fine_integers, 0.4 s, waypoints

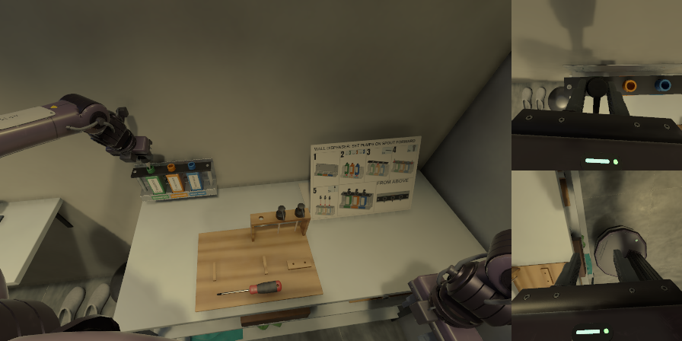R 326 -277 231, 2 -4 -100, -92 -38 0, 50. L 571 539 269, 44 15 -88, 30 -95 -1, 31. Base. Head 16 47. Camera 132 23 809, 65 19 -73, 28 -96 0
32558,-27682,23079,25910,-17354,639,5018,57088,53850,26945,-29340,-4485,-7239,3105,0,0,0,2798,8197

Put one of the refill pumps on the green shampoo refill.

32534,-27685,23082,25911,-17356,634,5018,57112,53856,23723,-29334,-4473,-7278,2571,-9,-2,-2,2798,8197
